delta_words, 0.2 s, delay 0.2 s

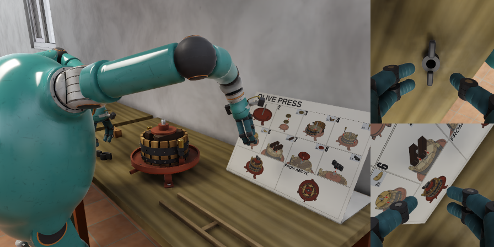R 210 364 1003, 38 91 15, -27 26 -93, 37, tips 0 -28 145, 12 26 147, -12 27 147. L -365 455 1252, 0 100 1, -48 1 -88, 44, tips 0 31 145, 12 -30 146, -12 -30 146. Base. Camera 1338, -1 30 95, 100 3 0

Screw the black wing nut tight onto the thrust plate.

R right 0 open 1t500501500i500499500 L left 1 down 6 away 1 tipaway 0 open 1t500500500i500500500m500500500
